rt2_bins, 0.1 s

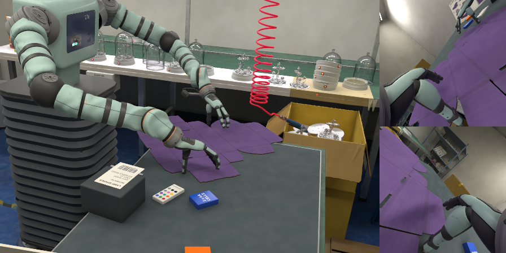R 641 -284 851, 25 7 -96, 93 27 26, 81, tips 13 -10 103, 18 89 104, 3 89 105. L 603 71 846, 21 -16 -96, -77 58 -26, 81, tips 13 11 103, 18 -88 105, 3 -90 105. Base. Camera 899 -1275 1416, -26 88 -39, 95 30 4

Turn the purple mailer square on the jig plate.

0 128 131 128 128 128 128 0 128 128 128 128 128 128 128 128 128 129 125 127 128 128 126 0 128 128 128 128 128 128 128 128 128 128 128 128
